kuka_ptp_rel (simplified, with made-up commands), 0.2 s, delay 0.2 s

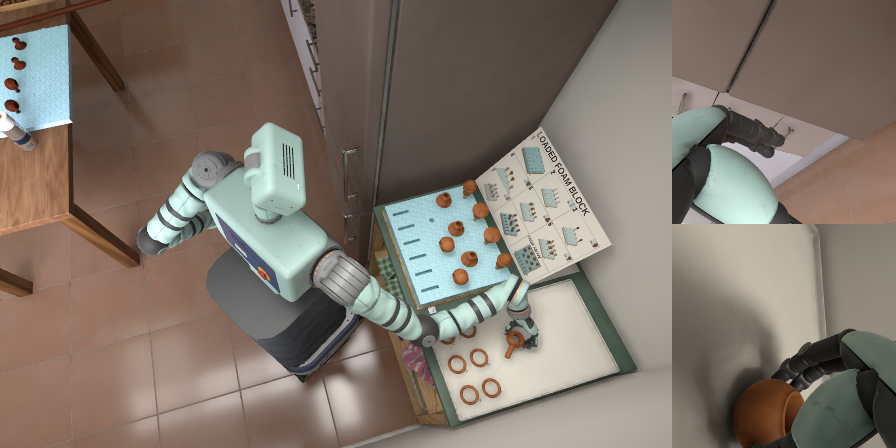R joints 17 44 17 72 33 -117 85, 347 -671 858, -41 -8 -91, 18 -98 0, 48, tips 13 7 105, 20 67 105, 5 67 106. L joints -57 17 0 109 6 0 -6, 83 383 693, 17 29 -94, -98 8 -16, 81, tips 13 10 103, 18 -89 104, 3 -90 105. Torso joints 286. Base. Camera -176 -468 2216, 28 31 -91, 70 -71 -3

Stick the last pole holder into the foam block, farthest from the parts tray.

R: PTP_REL {A1 0.11, A2 -0.02, A3 0.74, A4 0.87, A5 0.35, A6 -1.29, A7 -0.12}
R: GRIP(30.4)
R: SET_thumb({thumb_x 0.2, thumb_y 1.5, thumb_z -0.6})
R: SET_index({index_x -0.2, index_y -2.7, index_z -0.2})
R: SET_middle({middle_x 0.0, middle_y -3.2, middle_z -0.5})
